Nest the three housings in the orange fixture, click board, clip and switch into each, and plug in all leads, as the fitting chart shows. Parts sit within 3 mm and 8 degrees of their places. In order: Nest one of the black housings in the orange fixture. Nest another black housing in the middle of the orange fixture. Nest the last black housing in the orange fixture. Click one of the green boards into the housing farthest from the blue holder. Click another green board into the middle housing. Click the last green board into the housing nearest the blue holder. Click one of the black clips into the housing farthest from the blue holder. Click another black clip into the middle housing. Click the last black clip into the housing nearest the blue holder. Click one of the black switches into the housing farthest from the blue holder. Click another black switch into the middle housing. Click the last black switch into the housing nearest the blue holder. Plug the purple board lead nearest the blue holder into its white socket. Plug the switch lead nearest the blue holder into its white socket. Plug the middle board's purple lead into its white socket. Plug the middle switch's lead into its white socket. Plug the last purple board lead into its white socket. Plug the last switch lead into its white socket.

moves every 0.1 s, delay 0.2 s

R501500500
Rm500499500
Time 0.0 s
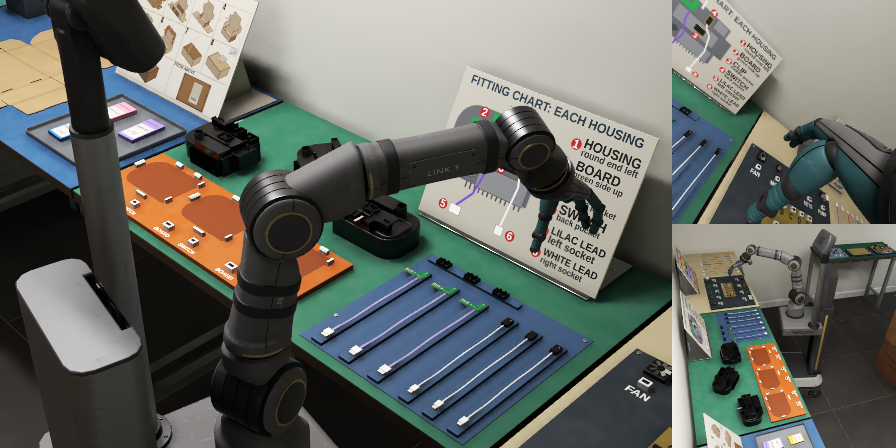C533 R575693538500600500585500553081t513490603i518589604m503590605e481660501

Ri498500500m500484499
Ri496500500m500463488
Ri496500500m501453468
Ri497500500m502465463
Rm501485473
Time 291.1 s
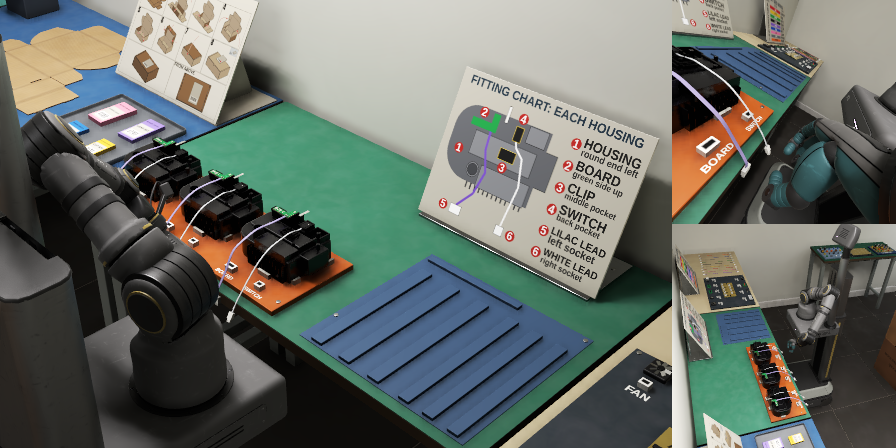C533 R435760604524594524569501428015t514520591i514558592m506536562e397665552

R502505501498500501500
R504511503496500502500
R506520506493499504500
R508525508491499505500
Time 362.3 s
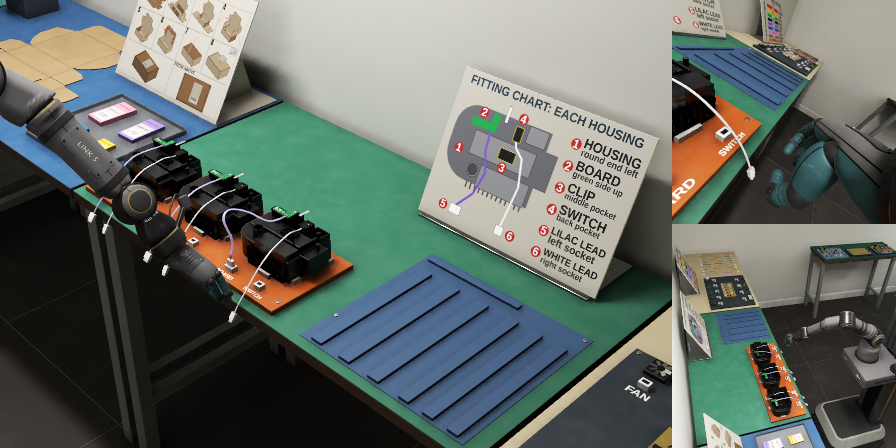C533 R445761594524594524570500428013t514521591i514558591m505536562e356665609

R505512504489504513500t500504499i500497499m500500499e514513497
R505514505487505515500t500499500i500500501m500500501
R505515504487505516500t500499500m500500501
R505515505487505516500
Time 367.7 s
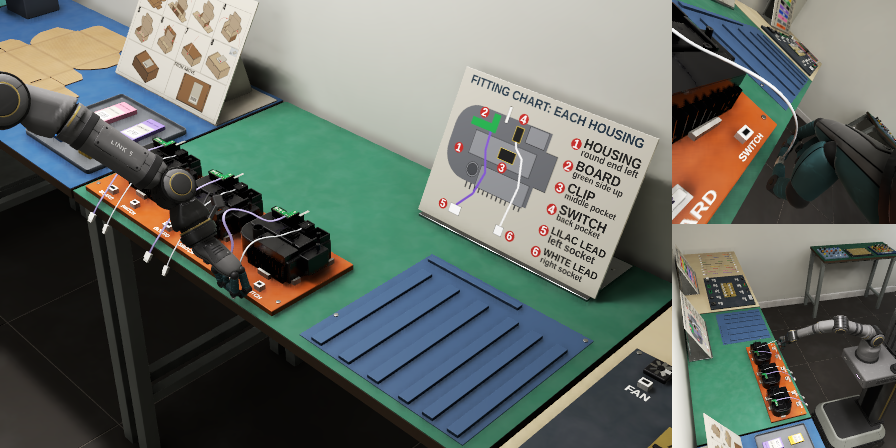C533 R452764600510599505569497427001t515528590i518546592m505538553e362674610

R519504516508500492500
R515507512
R508507507502500498500t503508497m500500499
hold
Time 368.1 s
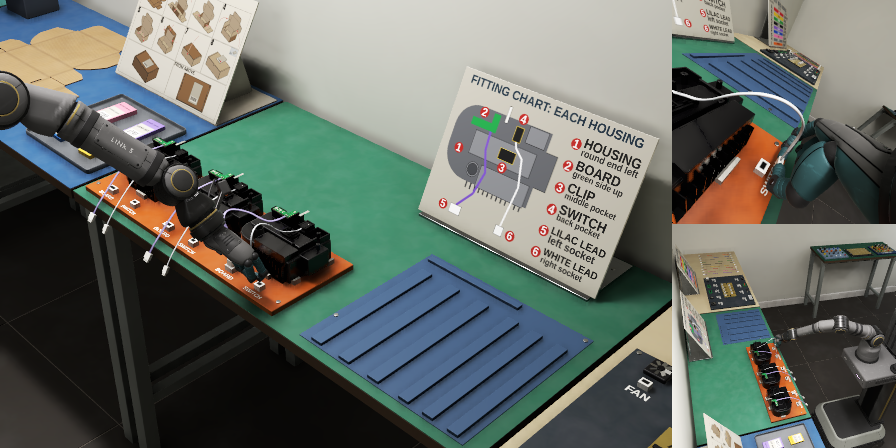C533 R460761606524595519568497427001t515528590i518546592m505538553e363675610

hold
hold
R499499499499503501500t502511495i500490494m500500501
R498499499498506502500t502517490i501485489
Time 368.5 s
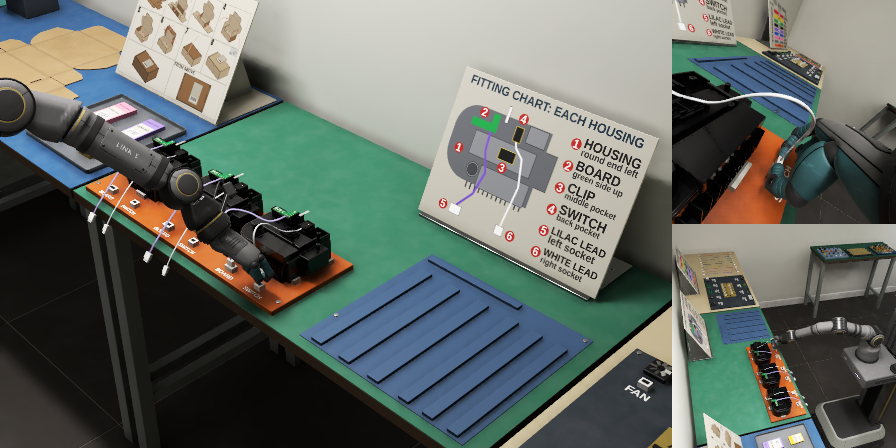C533 R462762608525595520568498427001t517528591i518546592m505538552e364678610

R498500499498506502500t502519489i502484488
R499501499t502520488i504483488
R500501499
R500501499m500500499
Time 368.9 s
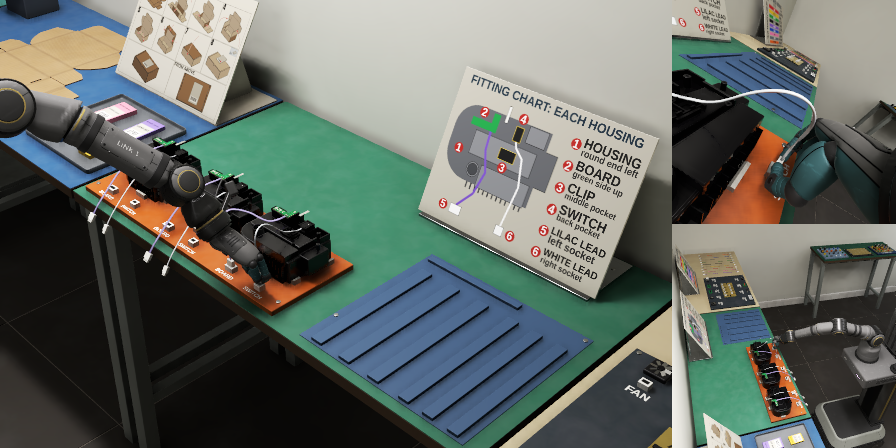C533 R461762608525595518564497424001t517528591i516546592m505538553e364679611

R500502500
R500502500
hold
hold
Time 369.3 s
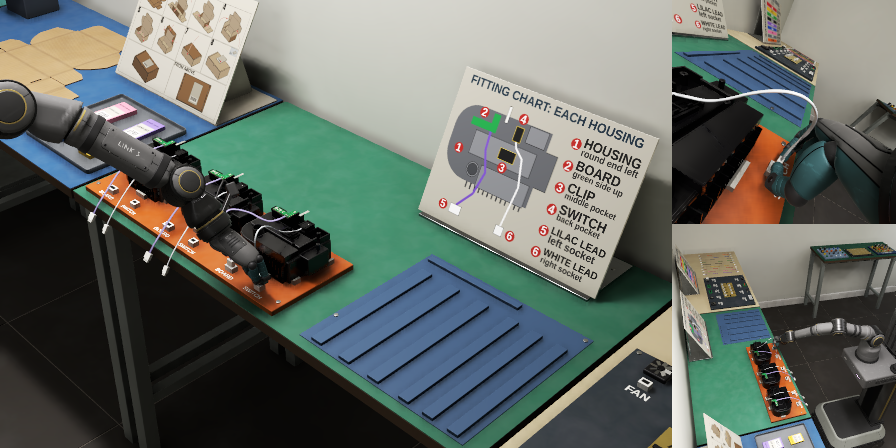C533 R461763607525595517564497423001t517528591i515546592m505538553e364679611

R500500499500494500500
R501499499500488500500
R501499499500484500500
R501500500500484500500
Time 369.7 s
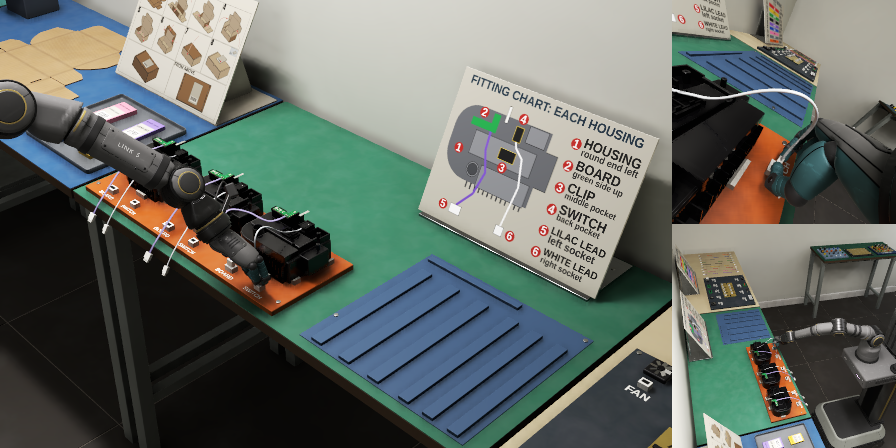C533 R461763607524595518567497425001t518528591i515546592m505537552e364679611

R500501499500489500500
R500502500
hold
hold
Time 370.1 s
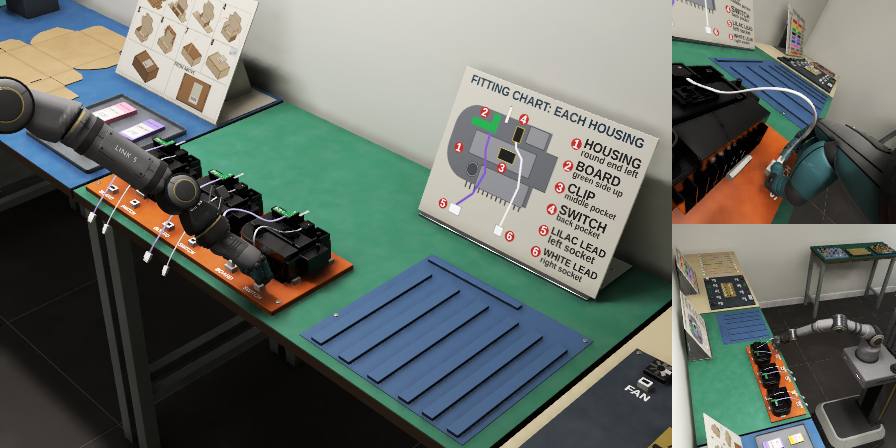C533 R461763607521595522578497438001t518528591i515546592m505537552e365676607

hold
R500502500t501521487i505481486
R500503500
R500505500500499500500t501521486
R500506500500498500500
R500507500500501500500
R500507500500504500500
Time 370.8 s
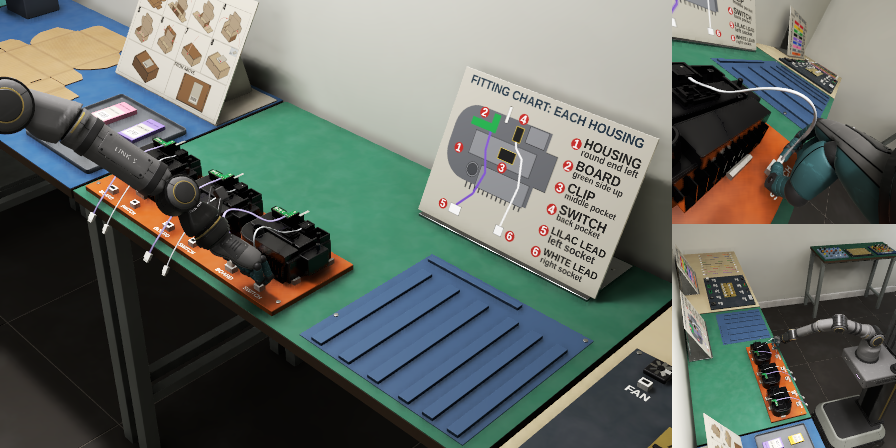C533 R461763607521595522579497439001t518528591i515546592m505537552e365676607

R500507500500503500500
R501507500500500501500t500520487i505481485
hold
hold
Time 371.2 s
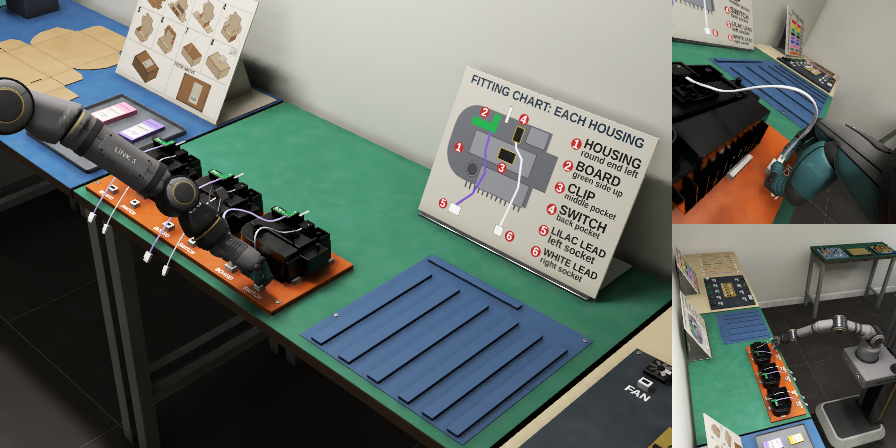C533 R461764607522595522578497437001t518529590i515547592m505537552e365676608

R500506500
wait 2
R500504500
R500501500
R500499500499501500500
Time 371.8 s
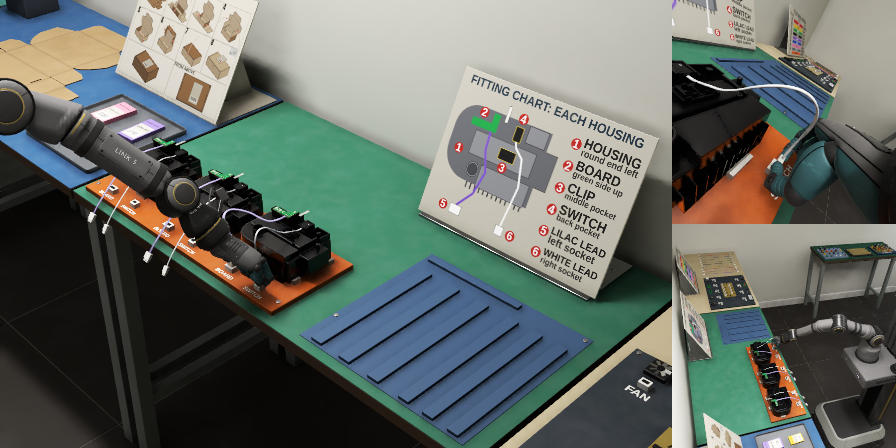C533 R461764607521595522578497438001t518528590i515546592m505537552e365676607

R501498499500502500500
R501499499
R501501499500501500500t499521486
R500503500
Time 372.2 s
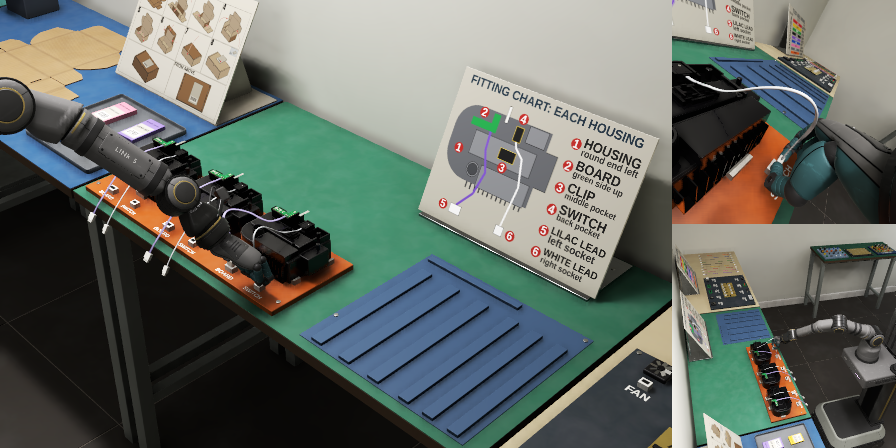C533 R461764607521595522578497437001t518528591i516546592m505537552e365676607

R500504500
R500504500
R500505500
hold
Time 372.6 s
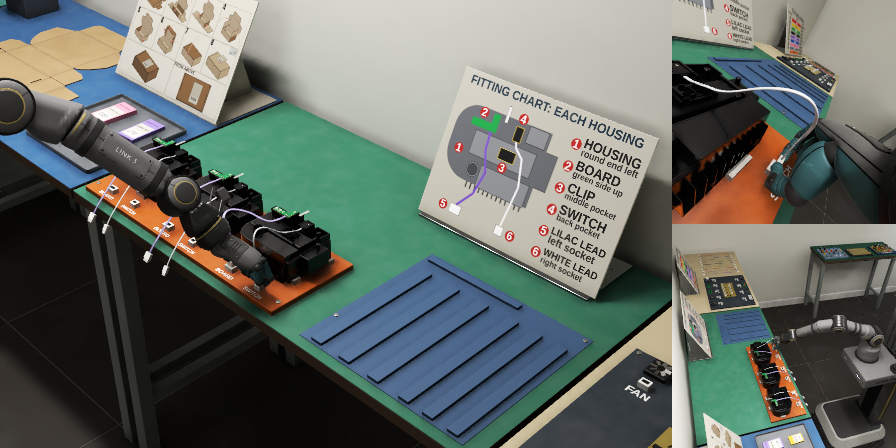C533 R462764607521595522577497437001t518528591i515546592m505537552e365676608

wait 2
R500505500t499523484i505479483
R500506500i505478482
R500507500500499501500t499524483
R500508500500498501500
R500508501500500500500
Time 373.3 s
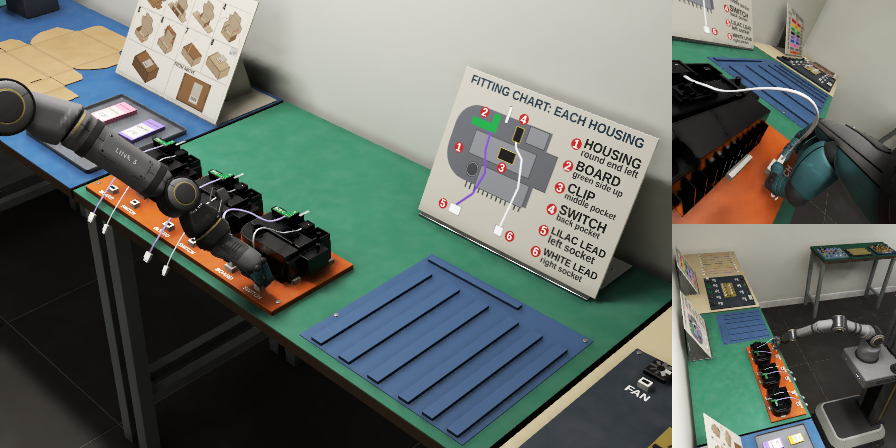C533 R462764607522595522577497437001t518528591i516546592m505537552e365677608

R500508501499503500500
hold
R500509501500500501500
hold
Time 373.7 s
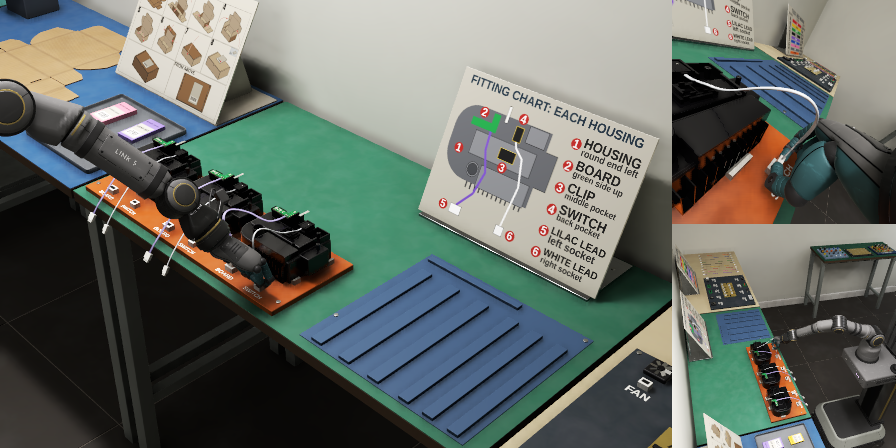C533 R462764607522595522578497437001t518528591i516546592m505537552e365677608

R500508501500499501500
hold
hold
R500503500t500518488i504482487
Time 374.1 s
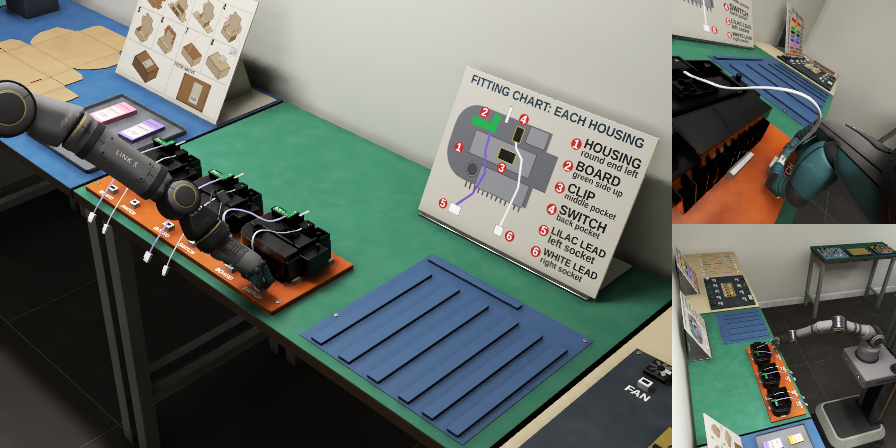C533 R462765607522595522577497437001t517528591i516547592m505537552e365678608

R500501500t499507497i501493497
R500500500t500499500i500501500
Rt500499500
Rt500498500i500502500
Rt500497500i500502500
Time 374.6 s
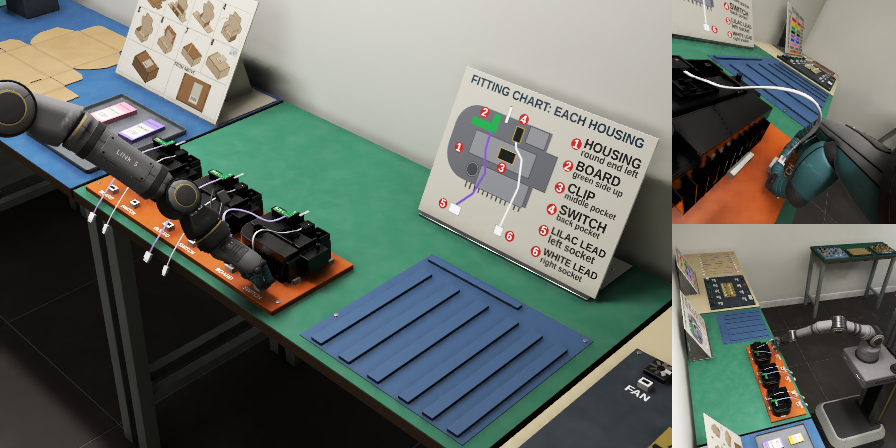C533 R462765607521595522577497436001t517528591i516547592m505537552e365677608

Rt499494500i499507500m500500502
Rt498492500i499509499m500499505
Rt498495500i499506500m500498506
R499499499t499499500m500499506
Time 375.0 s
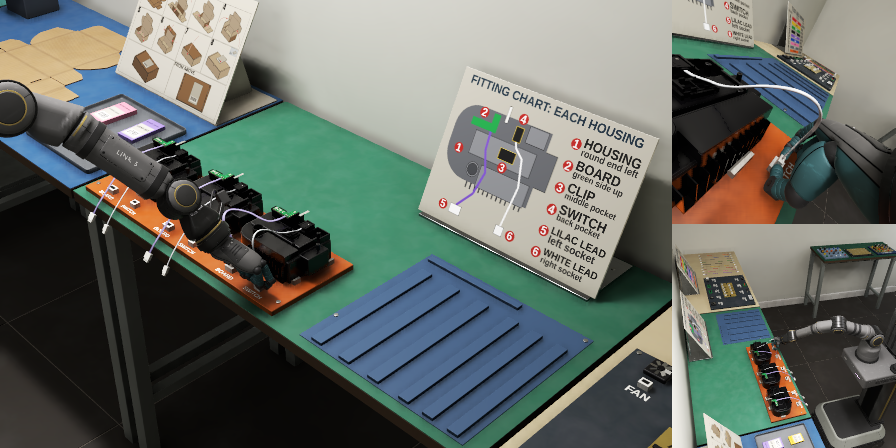C533 R462765607521595521577497436007t517525591i515550592m505537553e365677608

R494495494t499500500i499503500m500500505
R487491488
R473486482m500501502
R461485482
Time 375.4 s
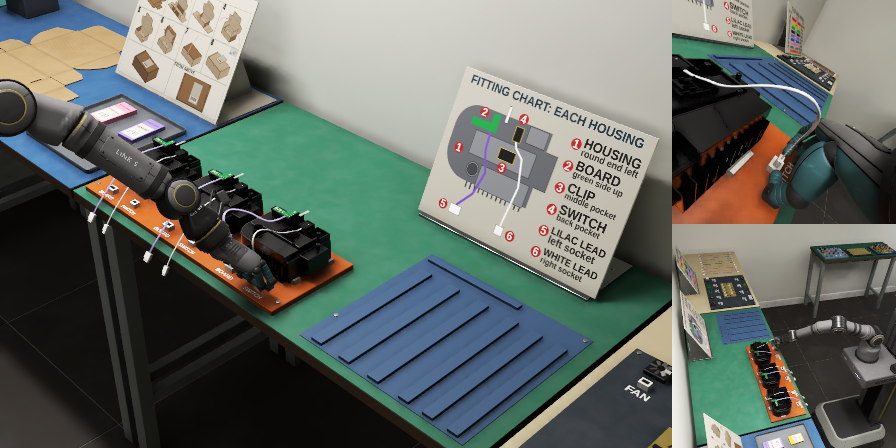C533 R461765607521595521577497436013t515520591i514557592m505536560e365677608

R452489498501502500500
R450495519501503500500
R449500536501503500500
R450501541501503500500
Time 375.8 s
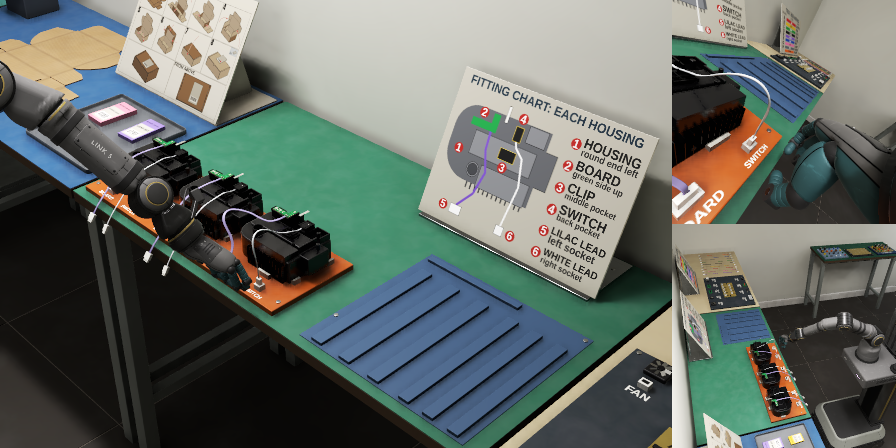C533 R451761601522595522577497436015t514520591i514559592m505537562e357667610

R450501541501503500500
R450501541501504501500e453499519
R450501541501504501500
R451501540501503500500
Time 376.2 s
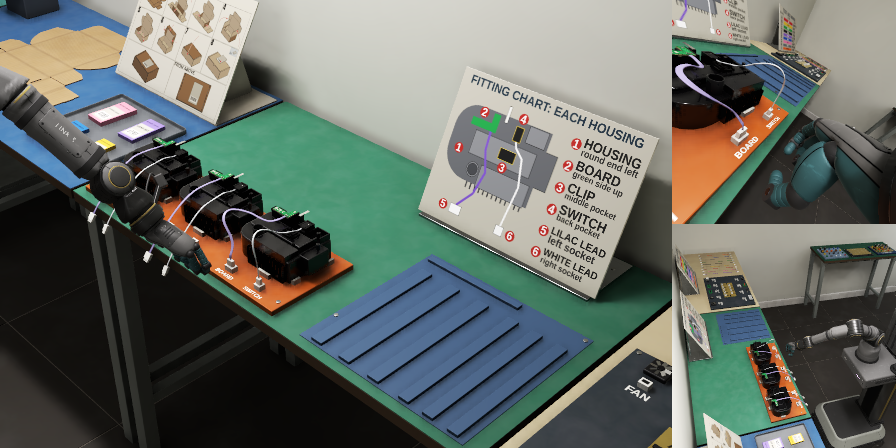C533 R433760613523595523575498434015t514520591i514559592m505537562e340666622

R451501540502503500500
R453501539502503500500
R461501532
R472500523500502500500
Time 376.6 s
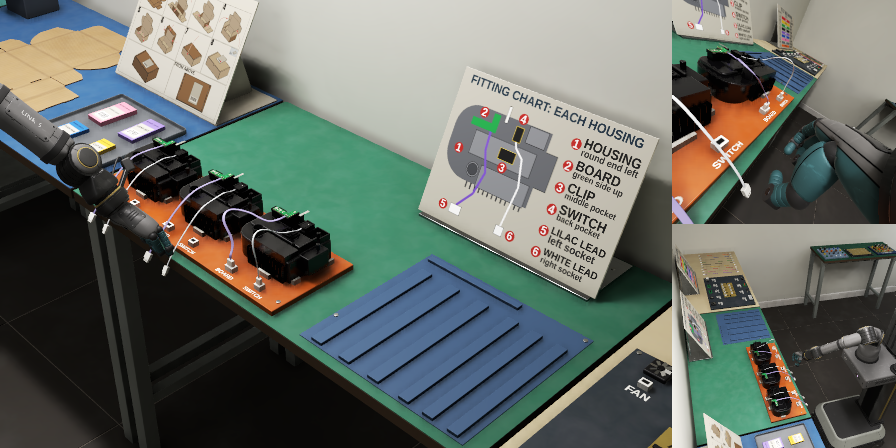C533 R413760630524594523572499430015t514520591i514559592m505537562e322666627

R485500513
hold
hold
hold
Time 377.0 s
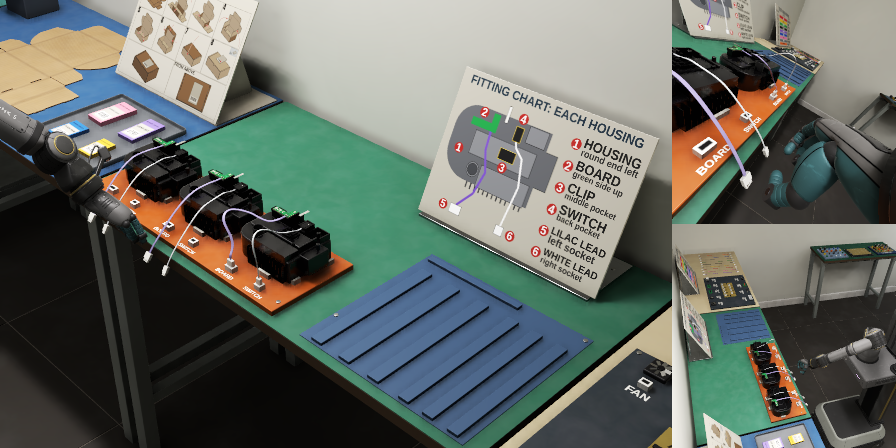C533 R401761639525594523570499428015t514520591i514559592m505537562e312667627

hold
hold
R501500499
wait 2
R502502500498500502500
R502504501496501505500
R503508503491502509500
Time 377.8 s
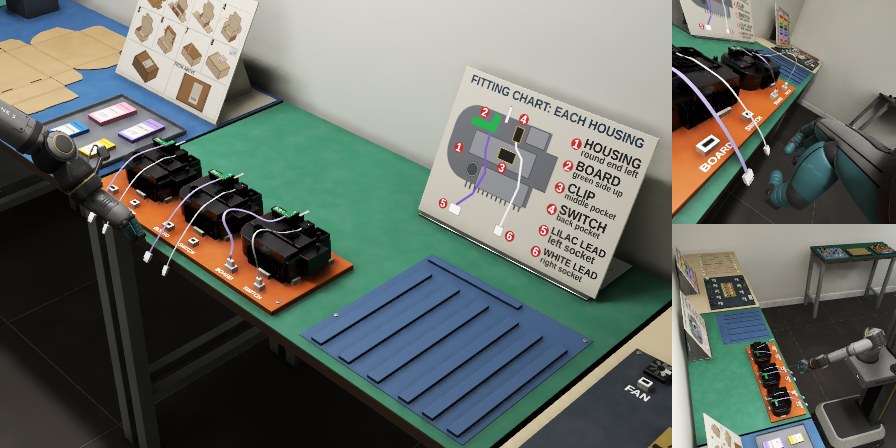C533 R401761639525594523570499428015t514520591i514559592m505537562e312667627

R503511506488503512500
R504513507485503514500
R504514507485503515500
R504514506485503515500
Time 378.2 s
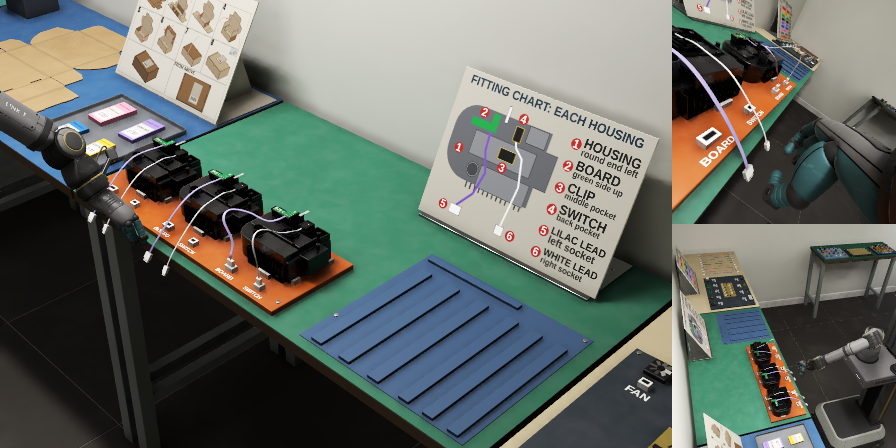C533 R401763640517598514568499427015t514520591i514559592m505537562e318668628

R504514506486503515500
R503511505488502512500
R503508504492502509500
R501504502496501505500
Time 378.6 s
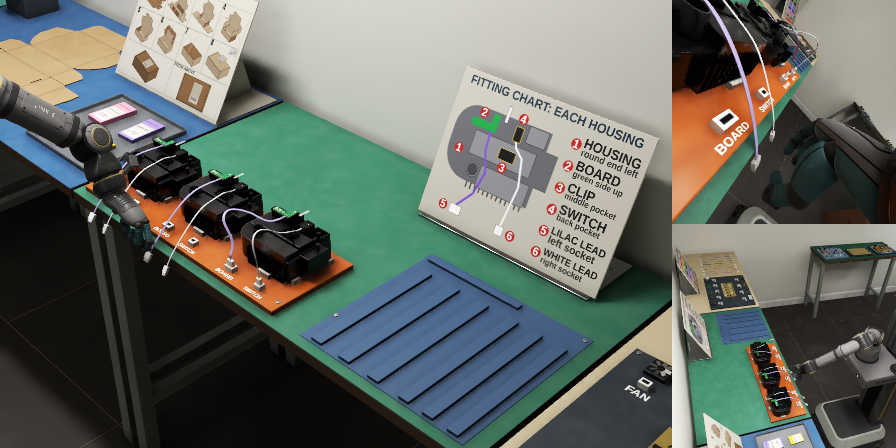C533 R402769642499600495565497424015t514520591i514559592m505537562e328676631

R501502500
hold
hold
R502503500501500501500
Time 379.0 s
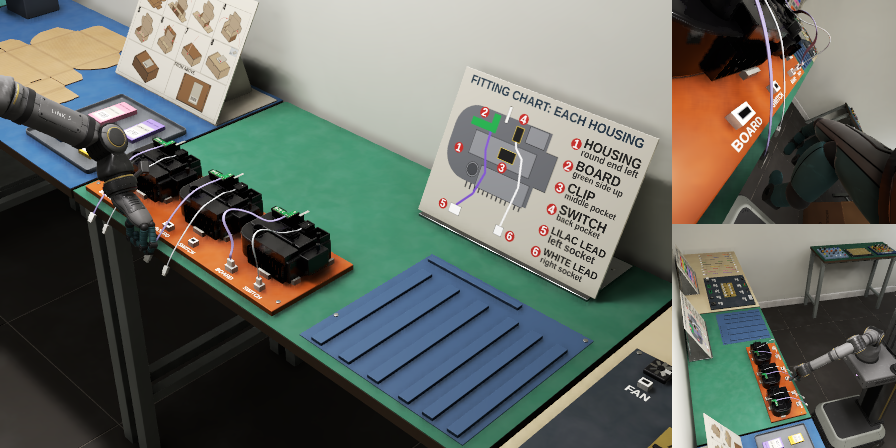C533 R402771643490599487564496424015t514520591i514559592m505537562e333681632

R503507501502501502500
R505511502503501502500
R506511502503502502500
R505510502503501502500
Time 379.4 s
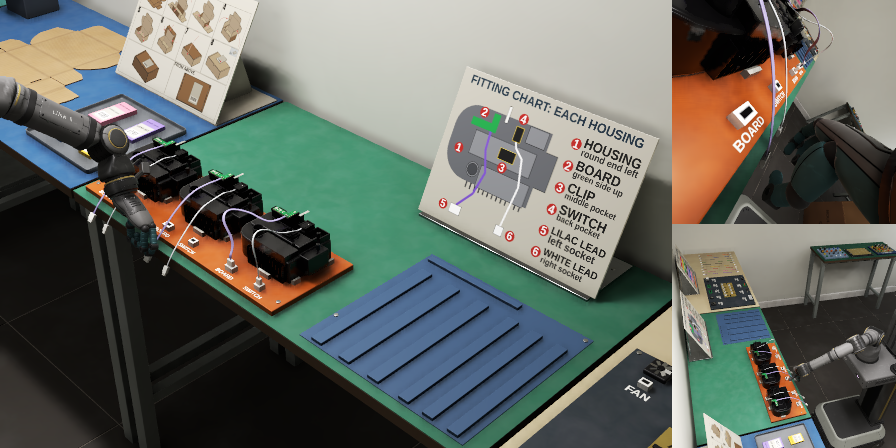C533 R402772643489599488564498423015t514520591i514559592m505537562e334681632

R504508502
hold
hold
hold
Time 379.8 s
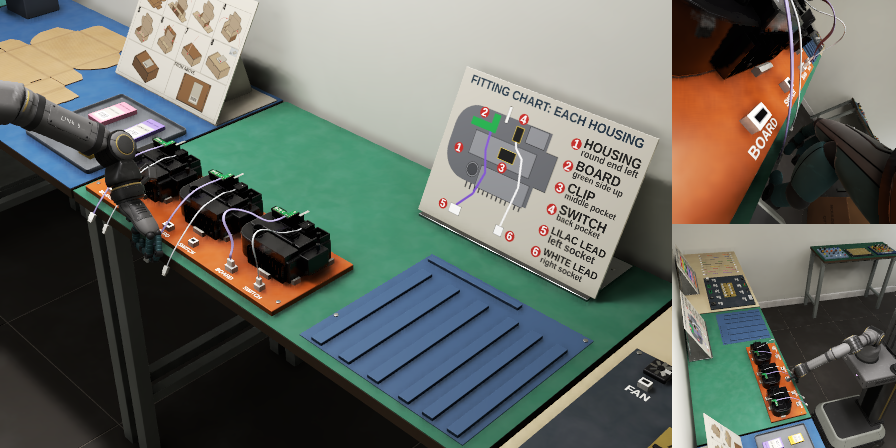C533 R404775644487599491563502422015t514520591i514559592m505537562e337684632

Rt500503500i500497500
Rt500505500i501495500
Ri501495500
Ri501495500
Ri500495500
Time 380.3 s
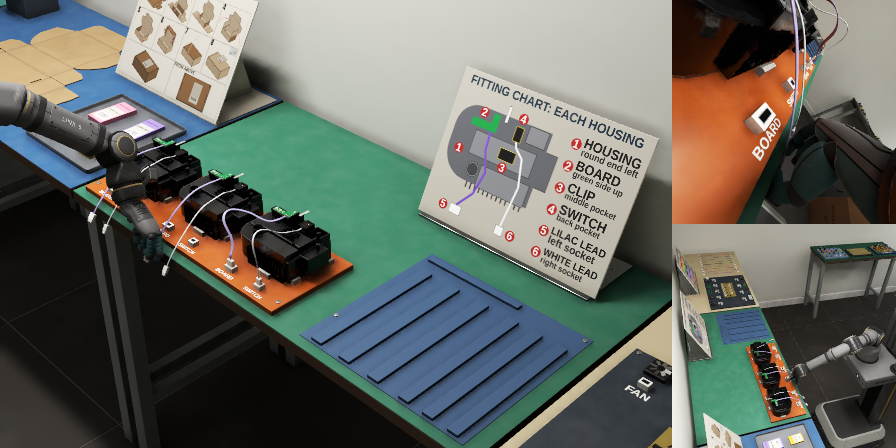C533 R404776644487599492563502423010t514523591i514556592m505537562e338684632

Rt500501500i500495500
Rt500502500i500495500
Rt500500499i500498499
Rt501504498i501496497m500500498
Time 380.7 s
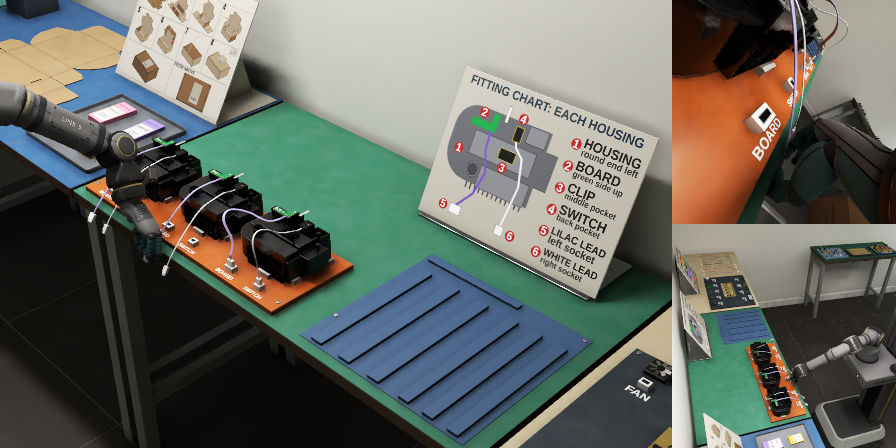C533 R404776644487599492563502423006t514525591i515551592m505537562e338684632

Rt501508496i502493495m500500497
Rt501508496i502492496
Rt501509496i502491496m500500497
hold
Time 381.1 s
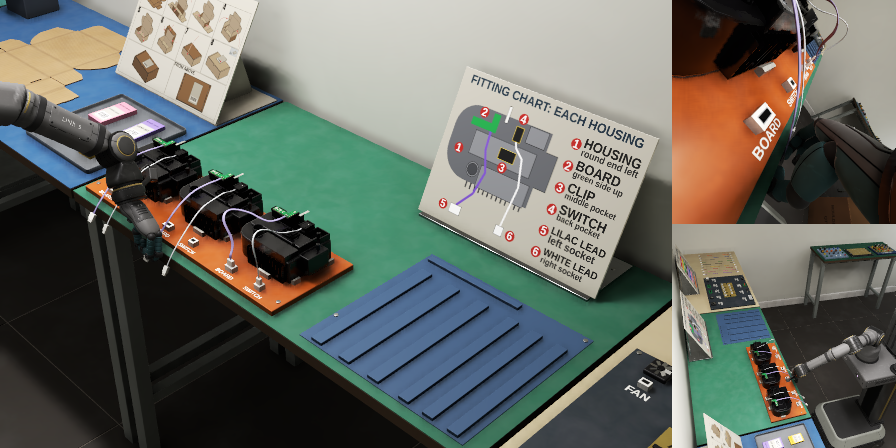C533 R404776644487599492563502423005t515526590i516550591m505537560e338684632

Rm500500497
Ri500491495
hold
Rt501511495i500489493m500500498
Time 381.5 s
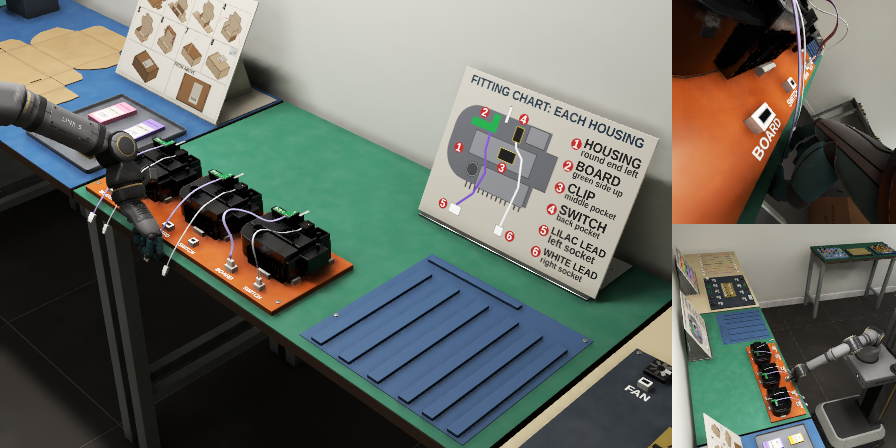C533 R404776644487599492563502423004t515526590i517549592m505537557e338684632

R500497499501499498500t502517491i502484489m500500498
R500494499502499496500t502519490i504483489m500500498
R499488499505498492500t502520489i504482488m500501498
R499484499507497489500
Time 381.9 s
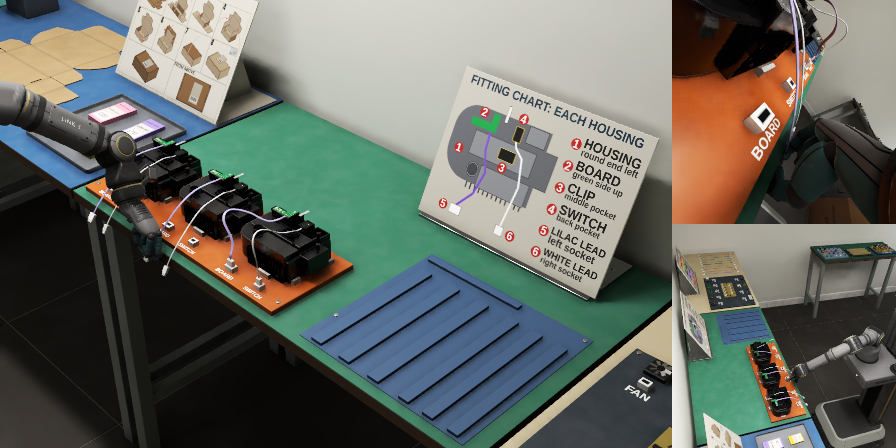C533 R404776644487599492563502423005t515526590i515549592m505537555e337684632

R498480499509496486500
R500478500510496485500
R502477504511497484500
R505478508511498484500
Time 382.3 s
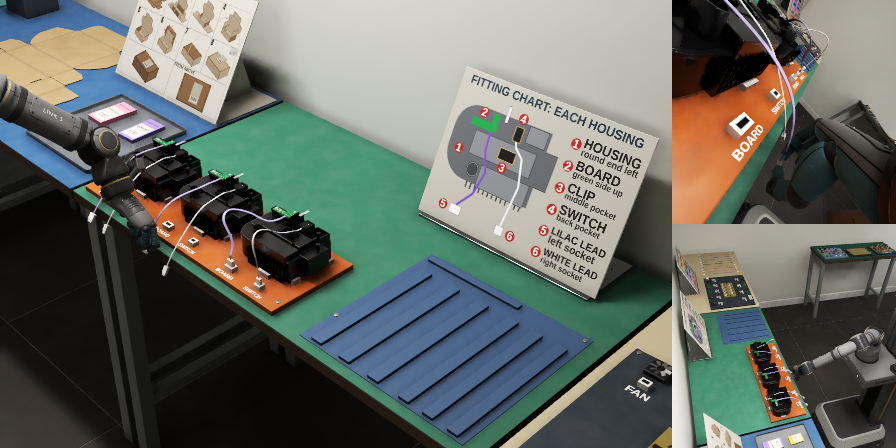C533 R404771644499600499566500425005t515526591i515549592m505538553e330677631

R509479514512498484500
R513481518513499485500
R516488522512500487500
R518497522510500490500
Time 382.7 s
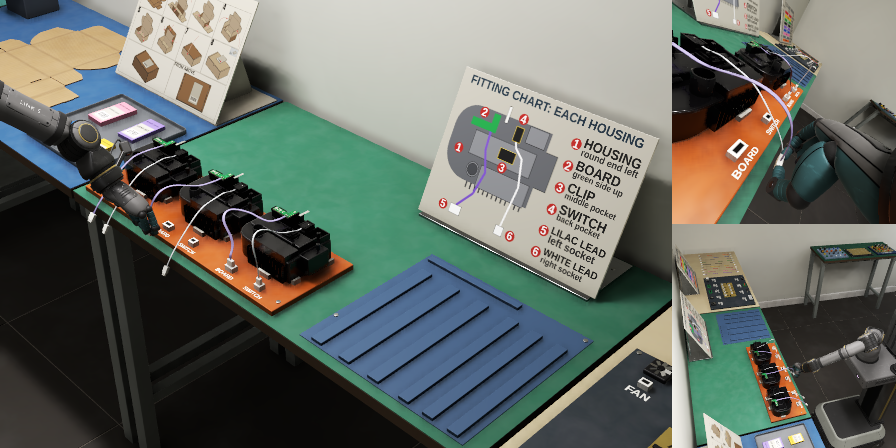C533 R407762648521596516569497427005t514526591i515549592m505538553e320673630

R516505518507500493500
R513508513504500496500
R508506506502500498500
hold
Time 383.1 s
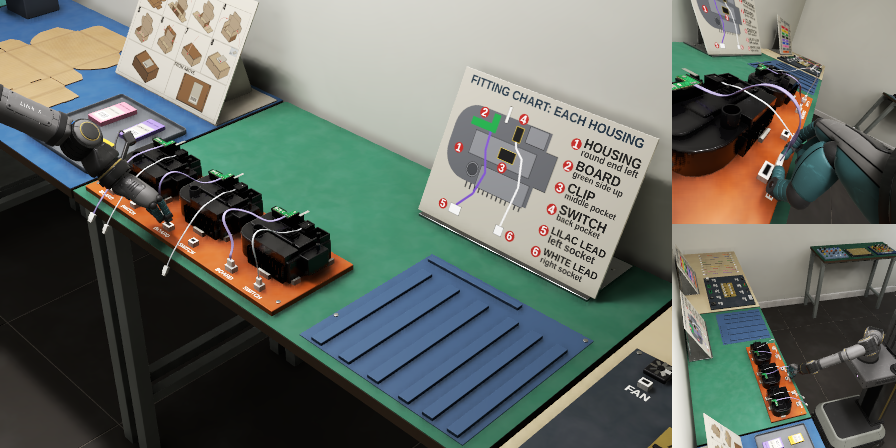C533 R413761656532591527568497427005t514526591i515549592m505538553e319677632

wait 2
R500500500
hold
R500501500496504503500e509499499
R499501501492507506500
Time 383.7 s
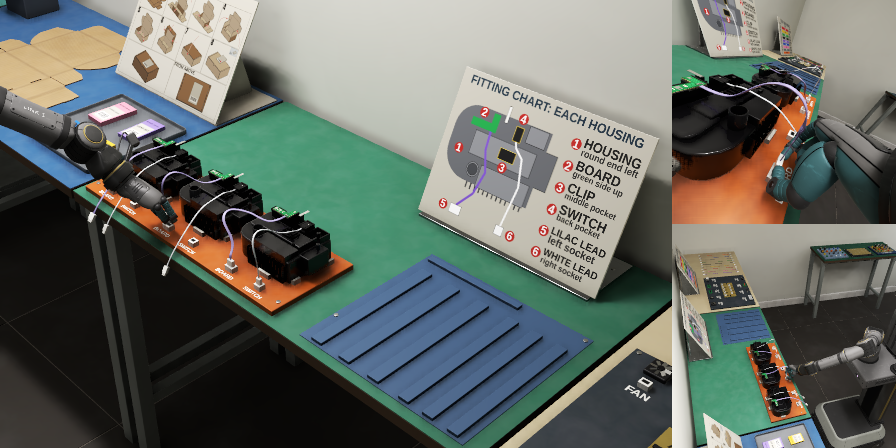C533 R414762657533590527568497427005t514526591i515549592m505538553e320679633

R500501501493506506500
R500502500
R500503499
R501503499
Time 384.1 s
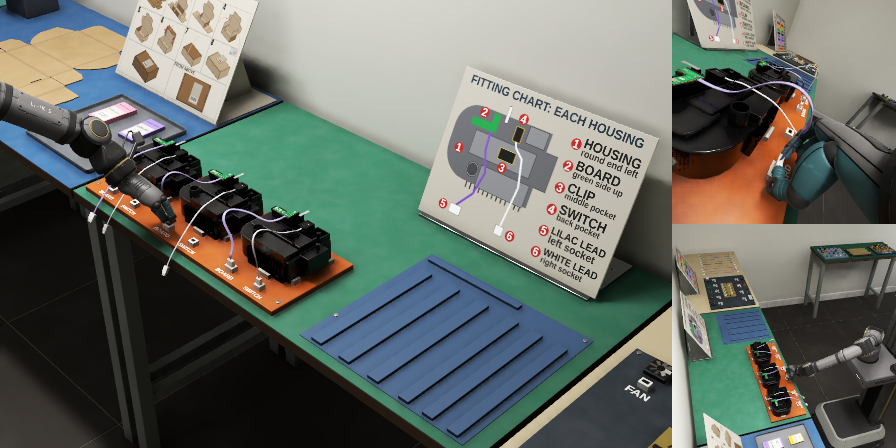C533 R414763657530593519564495423005t514526591i515549592m505538553e323680633

hold
R501502500
hold
hold
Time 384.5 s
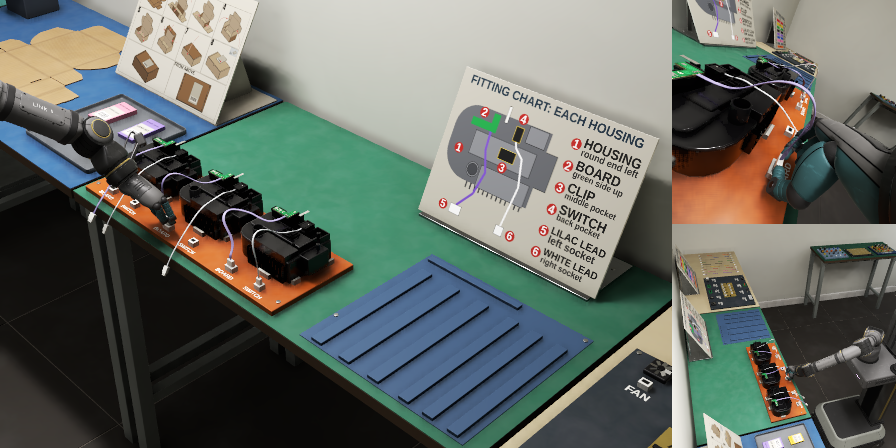C533 R414763657529594519564495423005t514526591i515549592m505538553e324680633

R501501500500501500500t503520488i504481486
hold
R501502499500500500500i504480486
R501503499500499500500
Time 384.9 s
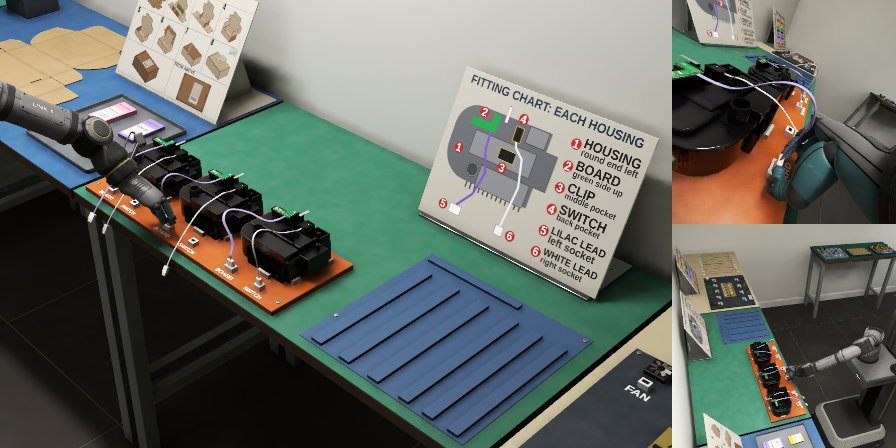C533 R414763657529594519563496423005t514526591i515549592m505538553e324680633

R501504500500501500500
R501505500500504500500
R501506500500503500500
R501506500500500500500
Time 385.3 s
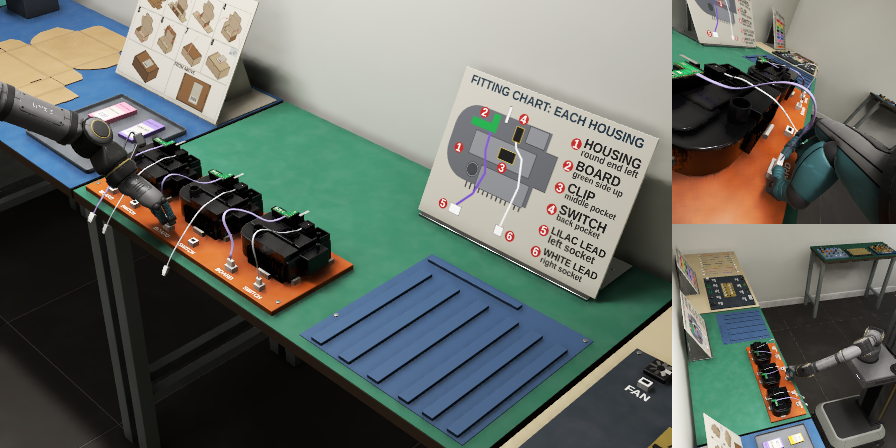C533 R414763657530594519563495423005t515526590i516549592m505538553e324680634

hold
hold
R501505501499499501500
hold
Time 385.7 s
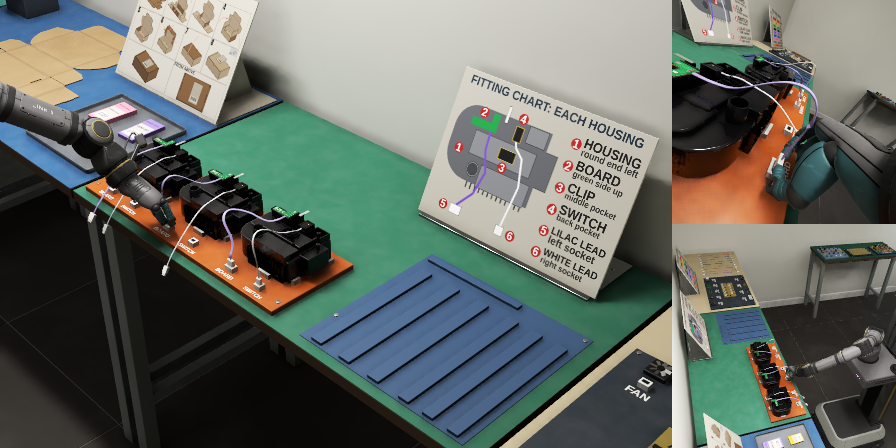C533 R414764657530594518562495421005t515526590i516550592m505538553e324681634

hold
R502504501500500500500
R502503501
R502501501
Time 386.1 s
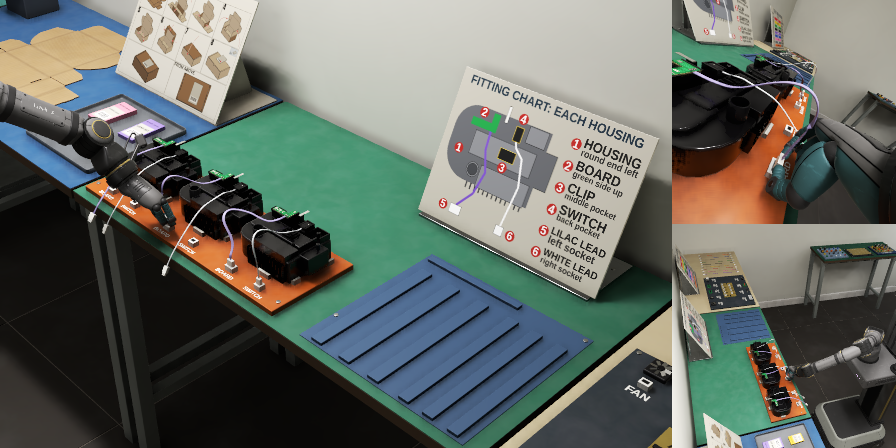C533 R414764657530594518562495422005t515526590i516550592m505538553e324681634

R502500501
R502498501
R502497500
R501498500
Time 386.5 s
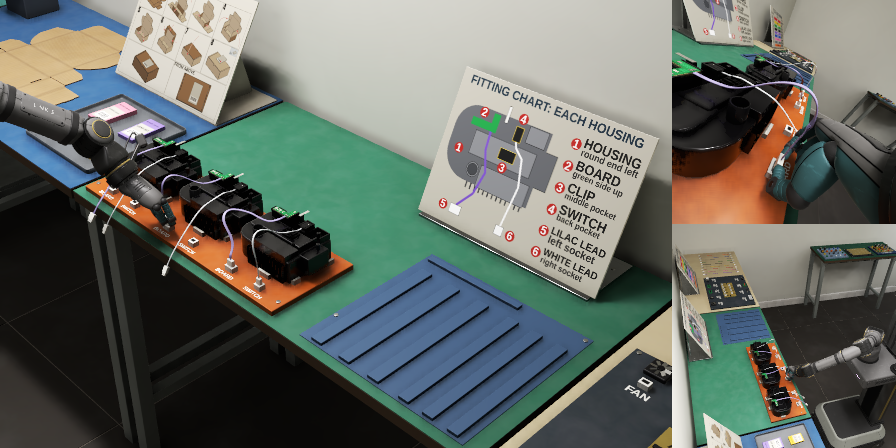C533 R414764657530594518562495422005t515526590i516549592m505538553e324681634

R501500500
R501502500
R501503500
R501504500
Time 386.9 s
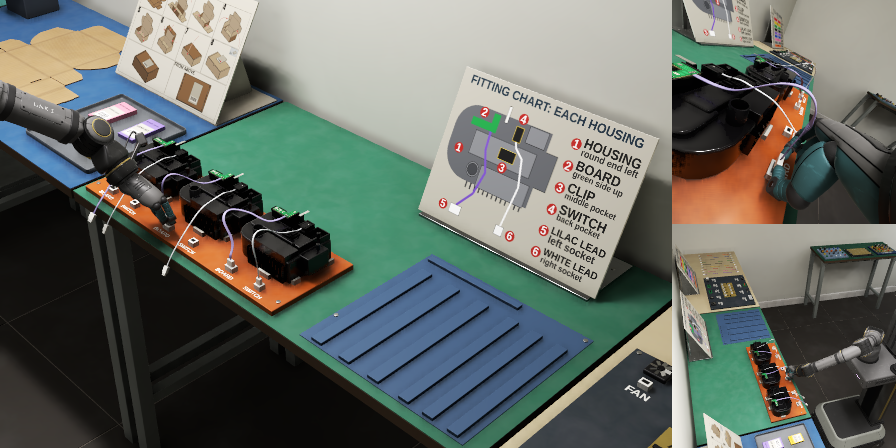C533 R414763657530594518562495422005t515526591i515549592m505538553e324680634

hold
hold
R501503500500502500500
R501504501500504500500
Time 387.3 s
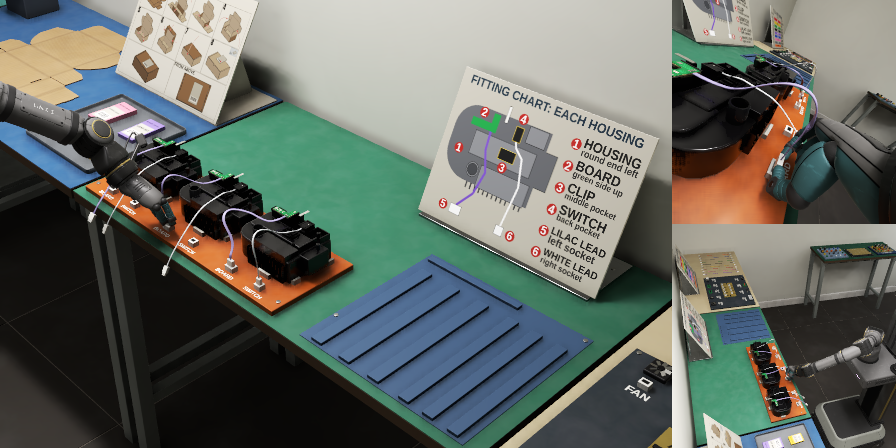C533 R414764657530594518562495422005t515526591i516549592m505538553e324681634

R502504501500502500500
R502505500500499500500
R502505501500500500500
R501505501500502501500
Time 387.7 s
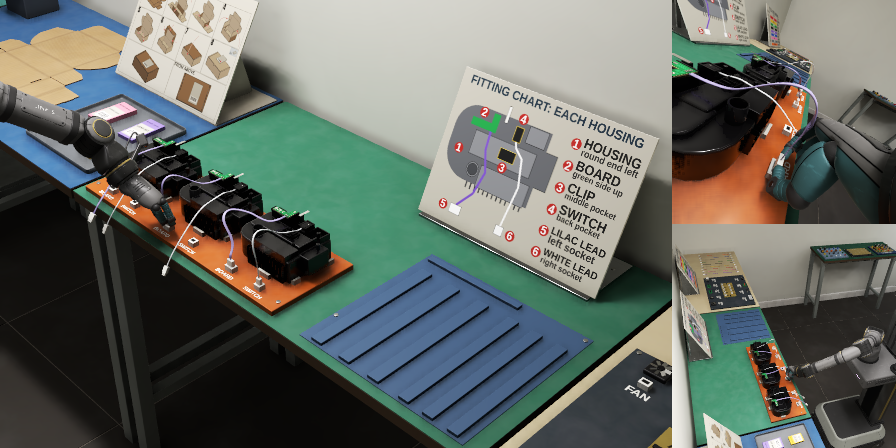C533 R414764657531594517560495420005t515526590i516549592m505538553e324681634

R502506501
R502506501500499501500
hold
hold
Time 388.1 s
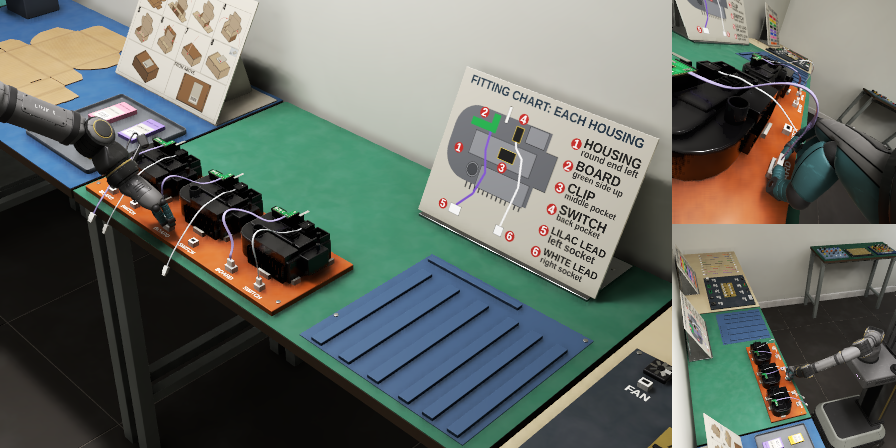C533 R414764657530594517559496419005t515526590i516549592m505538553e325682634

Rt503520489i504480485
hold
hold
Rt504522487i505478483
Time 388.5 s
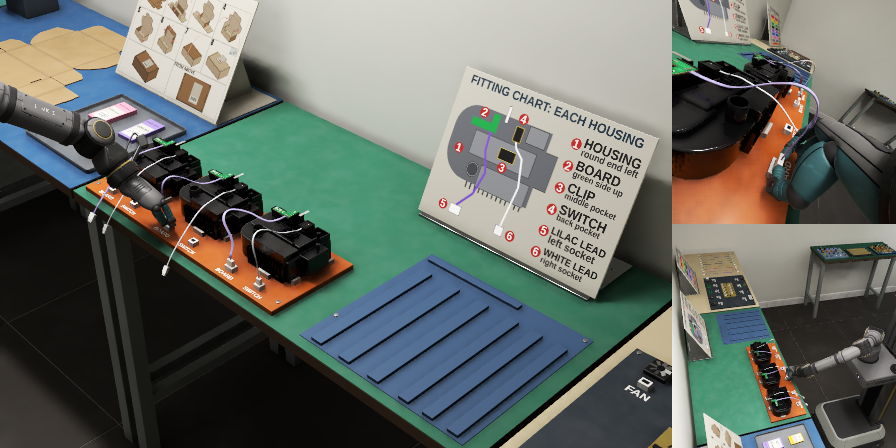C533 R414764657530594518560496420005t515526590i516550592m505538553e325681634

R502506501t504523487i505478482
R501507501499499500500
R501508501
R501509501
